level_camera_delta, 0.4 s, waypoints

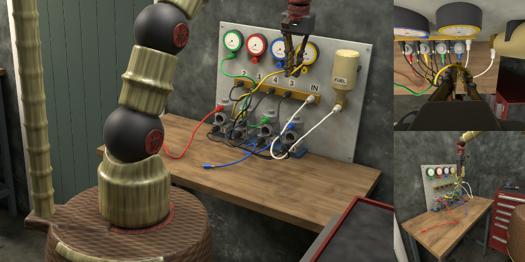R 312 435 1514, 4 100 7, 86 0 -52, 13. Base. Camera 746, 1 39 92, 100 -3 0

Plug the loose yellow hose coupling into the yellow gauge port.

R440480440470501519487 B500500500
